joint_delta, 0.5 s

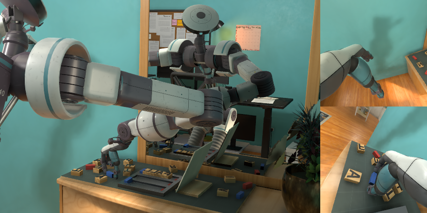R joints 97 53 -100 110 62 -34 11, 643 -114 35, 1 0 -100, 57 82 0, 40, tips 21 16 153, 21 99 155, 9 54 93. L joints 98 57 -41 114 65 -99 43, 702 304 485, 0 0 -100, -100 0 0, 119, tips 22 14 152, 30 -130 154, 6 -130 154. Torso joints 448. Camera -969 -748 649, 95 24 -17, 25 -97 3

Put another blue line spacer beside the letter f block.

R505502503506505492499487t500508500i501491500m500501501
